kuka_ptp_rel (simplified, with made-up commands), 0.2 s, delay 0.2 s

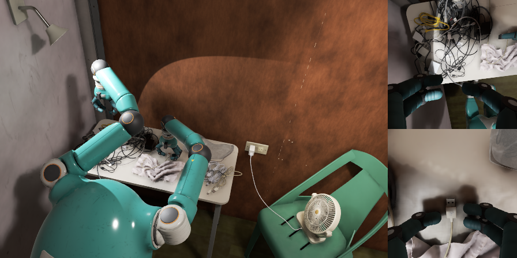R joints 126 25 -93 57 102 -78 141, 605 42 2, 1 0 -100, 13 -99 0, 31, tips 0 -25 129, 12 24 131, -12 24 131. L joints 157 -4 100 97 -116 -103 28, 496 303 273, 0 0 -100, 0 -100 0, 27, tips 0 23 130, 12 -22 130, -12 -22 130. Torso joints 297. Camera -448 -496 1249, 70 27 -66, 41 -91 6

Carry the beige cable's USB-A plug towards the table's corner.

R: PTP_REL {A1 0.61, A2 0.04, A3 -0.96, A4 0.04, A5 1.02, A6 0.39, A7 -0.14}
R: GRIP(31.6)
L: GRIP(26.9)
